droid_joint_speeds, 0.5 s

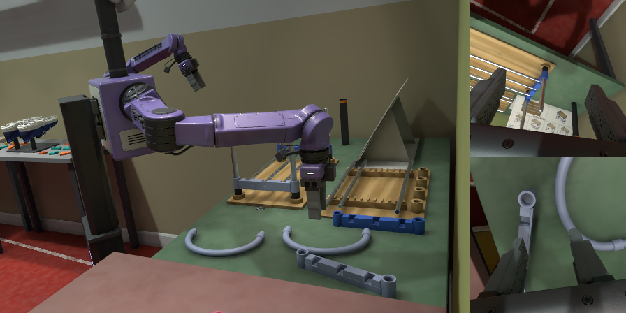R joints 116 102 60 82 -62 -104 63, 348 -668 129, -2 0 -100, 75 66 -1, 50. L joints 149 81 60 126 -38 -103 43, 424 276 371, 32 -22 -92, 56 83 0, 94. Torso joints 831. Base. Camera -173 -1439 543, 37 89 -27, 90 -42 -12

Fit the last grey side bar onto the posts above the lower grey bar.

[-0.21, -0.43, -0.39, -0.86, 0.44, 0.50, -0.23, 0.47, 0.00, 0.01, 0.00, 0.00, 0.00, -0.01, 0.00, 0.00, 0.000, 0.000, 0.000, 0.000]
